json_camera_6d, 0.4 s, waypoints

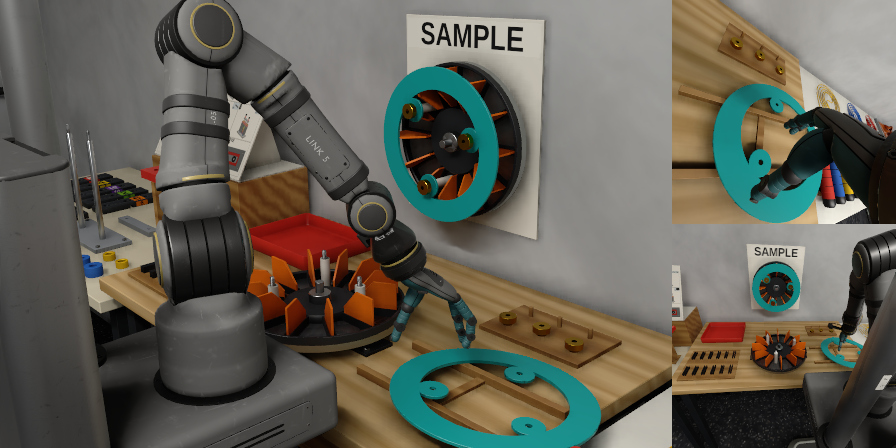R 135 161 1179, -8 95 29, 99 5 11, 81, tips 13 -11 103, 18 89 104, 3 90 105. Base. Camera 1430, -4 -95 -31
{"arm": {"position": [0.135, 0.161, 1.179], "rotation": [-0.086, -0.295, 0.952, 0.993, 0.053, 0.106], "gripper": 0.081, "thumb": [0.013, -0.011, 0.103], "index": [0.018, 0.089, 0.104], "middle": [0.003, 0.090, 0.105]}, "base": [0.000, 0.000, 0.000]}

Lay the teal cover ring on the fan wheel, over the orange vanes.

{"arm": {"position": [0.122, 0.206, 1.183], "rotation": [0.101, -0.295, 0.950, 0.986, 0.160, -0.055], "gripper": 0.081, "thumb": [0.013, -0.011, 0.104], "index": [0.018, 0.089, 0.104], "middle": [0.004, 0.090, 0.105]}, "base": [0.000, 0.000, 0.000]}
